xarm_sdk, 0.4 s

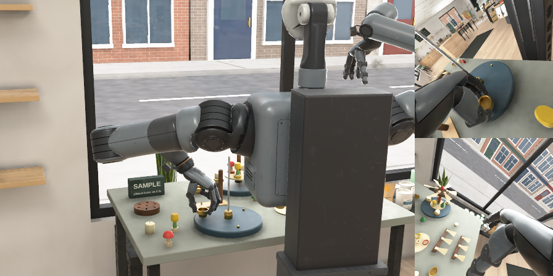R 493 -323 454, 0 0 -100, 100 0 0, 96, tips 17 -13 122, 29 106 123, 6 107 125, -18 107 121. L 457 186 47, -1 1 -100, 35 94 0, 31, tips 16 -23 123, 26 -70 124, 6 -70 125, -14 -43 56. Base. Camera -1097 447 670, 96 -17 -24, -17 -98 1
right.set_servo_cartesian([492.7, -322.6, 453.6, -180.0, 0.0, 89.9])
right.set_gripper_position(850)
right.move_thumb(16.8, -12.7, 121.9)
right.move_index(29.1, 106.0, 123.5)
right.move_middle(5.6, 106.9, 124.6)
right.move_ring(-18.0, 106.8, 121.1)
left.set_servo_cartesian([457.3, 186.0, 47.2, 179.8, -0.6, 159.4])
left.set_gripper_position(273)
left.move_thumb(16.4, -22.8, 123.3)
left.move_index(25.7, -70.5, 124.3)
left.move_middle(5.6, -69.9, 124.8)
left.move_ring(-13.6, -43.2, 56.1)
base.move(0.0, 0.0, 0.0)

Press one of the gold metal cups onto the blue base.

right.set_servo_cartesian([492.4, -322.4, 453.9, -180.0, 0.0, 89.9])
right.move_thumb(16.8, -12.6, 122.0)
left.set_servo_cartesian([457.4, 186.1, 47.3, 179.7, -0.5, 159.5])
left.set_gripper_position(254)
left.move_thumb(16.3, -21.7, 123.3)
left.move_index(25.7, -71.6, 124.3)
left.move_middle(5.6, -71.1, 124.9)
left.move_ring(-13.5, -43.2, 56.0)
